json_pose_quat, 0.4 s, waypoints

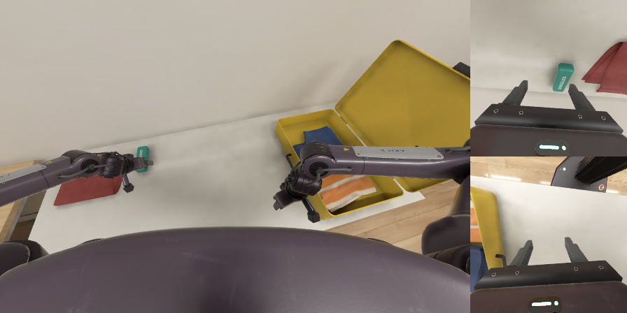R 291 -189 174, 0 0 -100, -44 90 0, 66. L 466 432 151, 48 12 -87, -25 97 0, 84. Base. Head 0 58. Camera 123 1 781, 53 0 -85, 0 -100 0
{"right": {"position": [0.291, -0.189, 0.174], "rotation": [0.001, 0.225, -0.974, -0.001], "gripper": 0.066}, "left": {"position": [0.466, 0.432, 0.151], "rotation": [0.254, -0.122, 0.959, 0.031], "gripper": 0.084}, "base": [0.000, 0.000, 0.000], "head": [-0.001, 1.013]}

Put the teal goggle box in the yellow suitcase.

{"left": {"position": [0.556, 0.519, 0.056], "rotation": [0.255, -0.107, 0.961, 0.029]}}
